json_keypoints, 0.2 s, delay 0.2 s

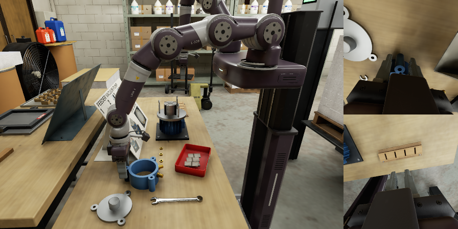R 271 -404 231, 0 0 -100, 1 -100 0, 20. L 535 278 43, -1 0 -100, 1 -100 0, 42. Base. Camera 374 893 534, -2 -92 -40, -100 3 -1
{"right": {"points": [270.8, -404.5, 350.7, 271.3, -384.4, 230.7, 271.5, -424.6, 230.7]}, "left": {"points": [536.3, 277.6, 163.3, 535.7, 246.7, 43.3, 535.0, 308.5, 43.3]}, "base": [0.0, 0.0, 0.000]}

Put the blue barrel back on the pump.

{"right": {"points": [270.3, -404.5, 350.6, 270.8, -384.5, 230.6, 271.1, -424.7, 230.7]}, "left": {"points": [535.1, 277.8, 138.9, 535.0, 247.0, 18.9, 534.3, 308.8, 19.0]}}
